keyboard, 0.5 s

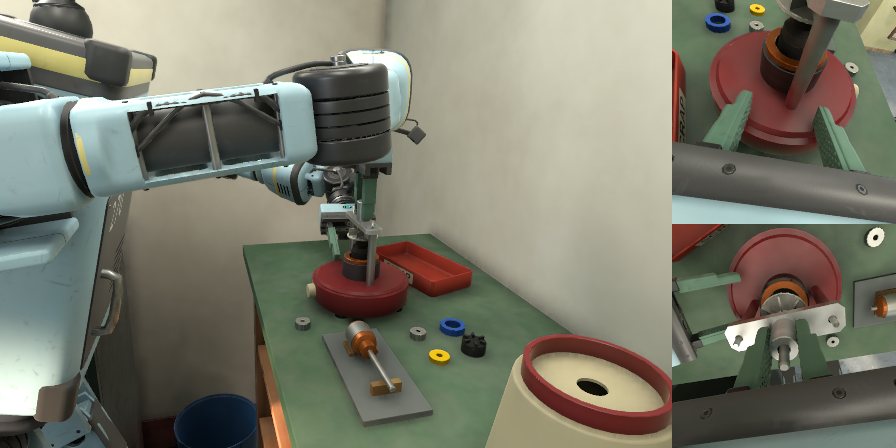R 56 226 804, 0 100 0, 30 0 -95, 24. L 46 333 873, 15 45 -88, -99 0 -17, 60. Base. Camera 399, 1 30 95, 100 -3 0

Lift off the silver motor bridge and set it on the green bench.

R> d1 r39 x22
